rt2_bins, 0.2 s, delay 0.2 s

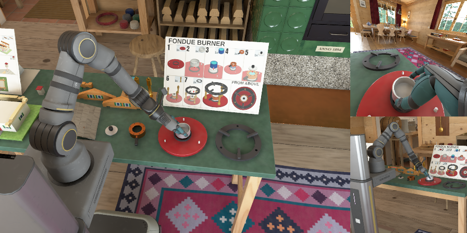R 329 -319 50, 34 -48 -81, -82 -58 0, 35, tips 13 8 104, 13 74 105, 5 38 52. Base. Camera -402 -422 936, 66 12 -74, 14 -99 -3

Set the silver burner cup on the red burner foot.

0 128 127 125 128 128 128 192 128 128 128 128 128 128 128 128 128 128 128 128
